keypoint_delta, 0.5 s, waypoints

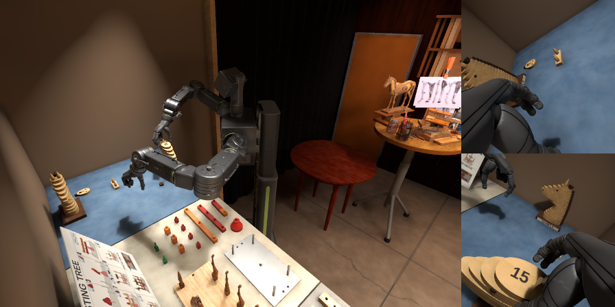R -366 589 1128, 13 97 -21, -79 -3 -62, 55, tips 13 6 105, 20 73 105, 5 73 105, -8 34 56, -18 33 50. L -421 639 819, 0 100 0, 93 0 -37, 53, tips 12 -7 105, 20 -72 105, 5 -72 105, -8 -33 55, -18 -33 50. Base. Camera 789, -1 51 86, 100 2 0

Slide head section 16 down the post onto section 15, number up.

R480469522502497500509501506t500500500i500500500m500500500r500500500l501500499 L500500500496500502504500499t500500500i500500500m500500500r500500500l500500499 B500500500
